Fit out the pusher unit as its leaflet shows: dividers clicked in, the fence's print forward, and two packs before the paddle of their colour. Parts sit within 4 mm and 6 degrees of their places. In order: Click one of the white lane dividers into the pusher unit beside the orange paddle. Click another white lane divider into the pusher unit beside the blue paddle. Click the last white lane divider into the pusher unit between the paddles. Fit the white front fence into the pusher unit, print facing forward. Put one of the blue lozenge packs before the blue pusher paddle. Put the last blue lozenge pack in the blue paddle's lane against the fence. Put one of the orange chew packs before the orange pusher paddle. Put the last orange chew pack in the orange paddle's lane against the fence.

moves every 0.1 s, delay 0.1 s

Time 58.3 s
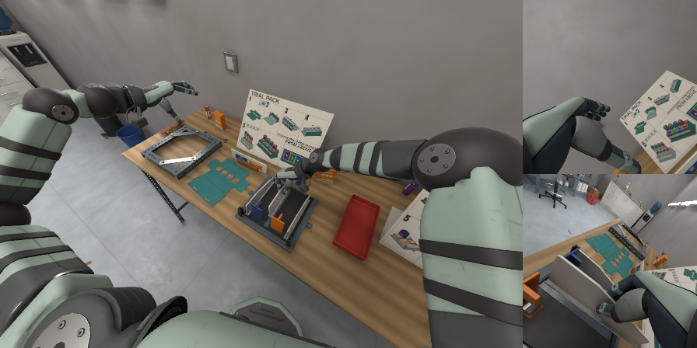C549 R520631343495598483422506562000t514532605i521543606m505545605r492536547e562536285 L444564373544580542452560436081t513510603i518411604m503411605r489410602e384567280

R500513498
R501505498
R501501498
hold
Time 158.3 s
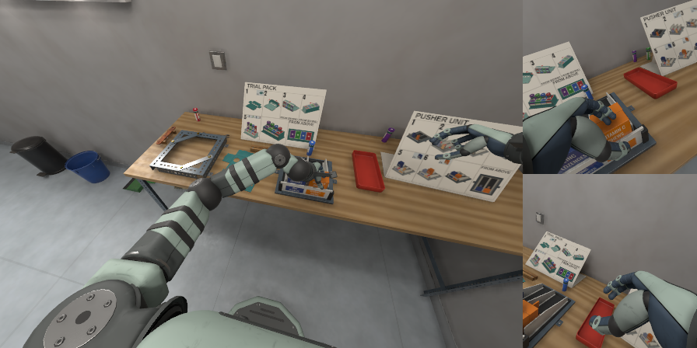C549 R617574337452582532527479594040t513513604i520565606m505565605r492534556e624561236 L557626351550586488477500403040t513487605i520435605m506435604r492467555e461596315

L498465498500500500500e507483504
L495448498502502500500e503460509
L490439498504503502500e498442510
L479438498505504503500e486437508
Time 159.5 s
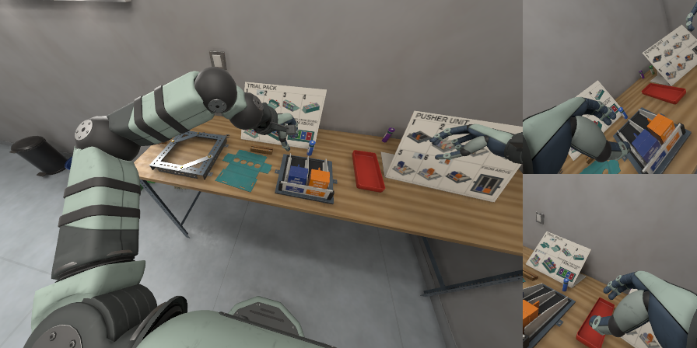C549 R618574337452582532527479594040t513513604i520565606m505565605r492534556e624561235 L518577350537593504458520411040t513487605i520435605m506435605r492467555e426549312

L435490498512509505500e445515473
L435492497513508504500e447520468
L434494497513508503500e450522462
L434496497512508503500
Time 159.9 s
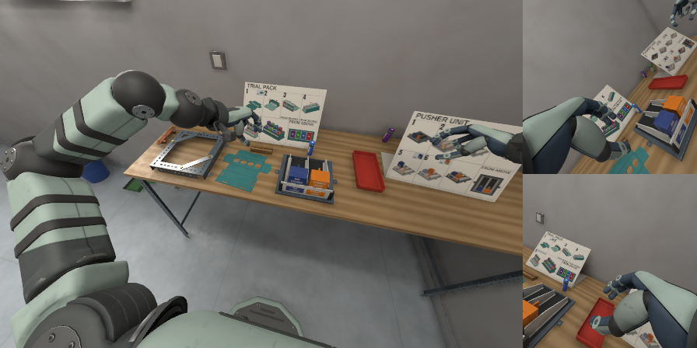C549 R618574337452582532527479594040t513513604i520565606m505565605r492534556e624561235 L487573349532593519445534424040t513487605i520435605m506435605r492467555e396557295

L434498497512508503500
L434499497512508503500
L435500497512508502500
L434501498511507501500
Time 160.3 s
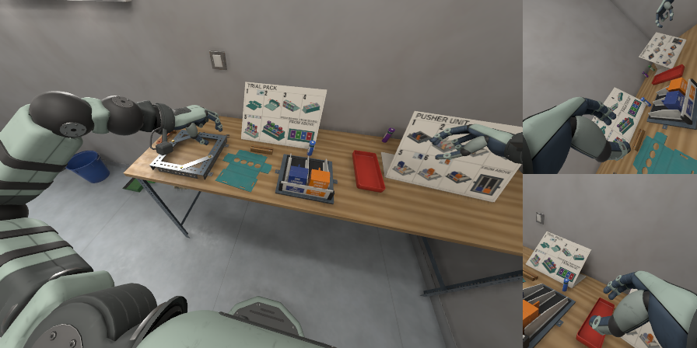C549 R618574337452582532527479594040t513513604i520565606m505565605r492534556e624561236 L462572349531590530436543437040t513487605i520435605m506435605r492467555e383564279

L434502498510506501500
L436503498509506501500
L440503498508505501500
L450502498506504501500
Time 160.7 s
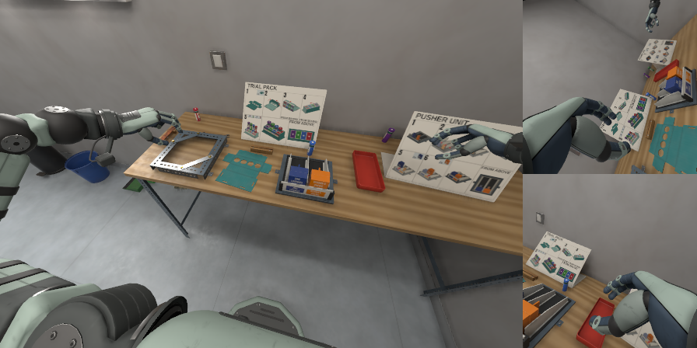C549 R618574337452582532527479594040t513513604i520565606m505565605r492534556e624561236 L431573349534584541429552452040t513487605i520435605m506435605r492467555e376572260

L463501498504503501500
L476501498503502500500
L486501498
L494500499
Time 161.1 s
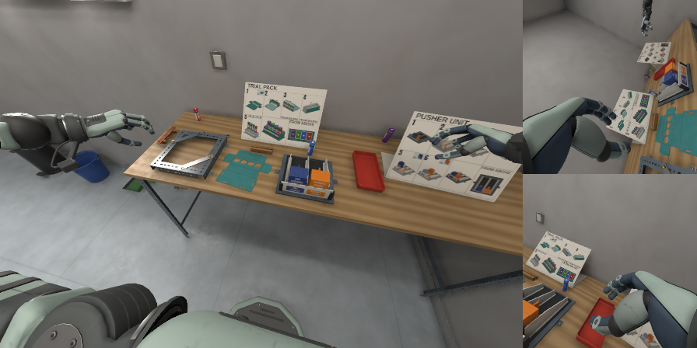C549 R618574337452582532527479594040t513513604i520565606m505565605r492534556e624561236 L417573349536582545427554458040t513487605i520435605m506435605r492467555e376573258

L498499499
hold
hold
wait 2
L502499499
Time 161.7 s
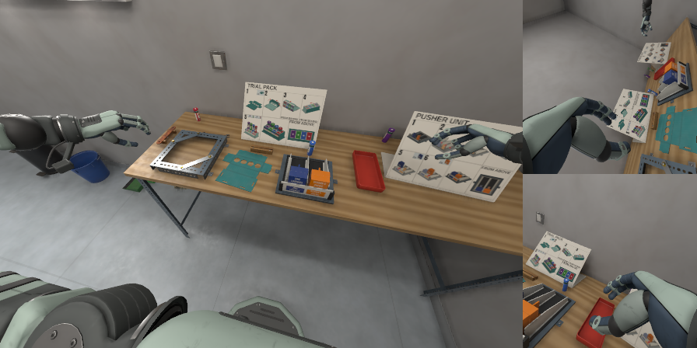C549 R618574337452582532527479594040t513513604i520565606m505565605r492534556e624561236 L415573349536582545427554458040t513487605i520435605m506435605r492467555e376572258

hold
hold
L501500499
hold
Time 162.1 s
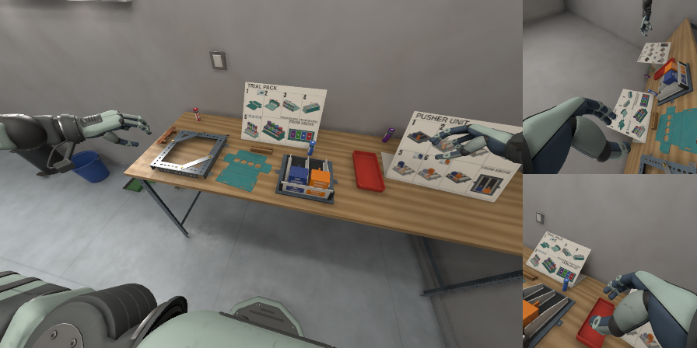C549 R618574337452582532527479594040t513513604i520565606m505565605r492534556e624561236 L416573349536582545427554458040t513487605i520435605m506435605r492467555e376572258

hold
hold
hold
hold
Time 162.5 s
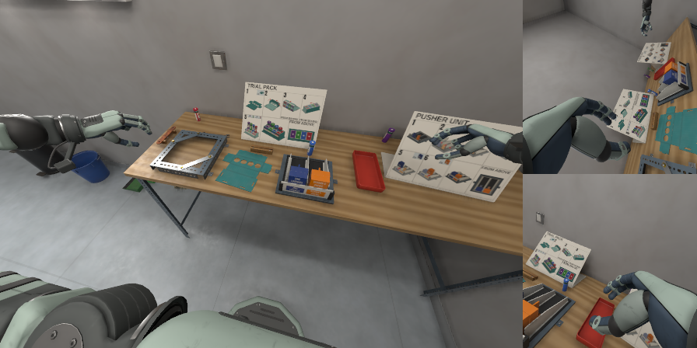C549 R618574337452582532527479594040t513513604i520565606m505565605r492534556e624561236 L416573349536582545427554458040t513487605i520435605m506435605r492467555e376573258

hold
hold
hold
hold
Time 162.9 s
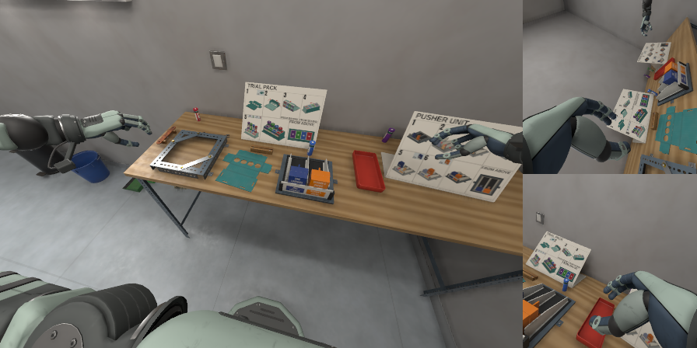C549 R618574337452582532527479594040t513513604i520565606m505565605r492534556e624561236 L416573349536582545427554458040t513487605i520435605m506435605r492467555e376573258

done
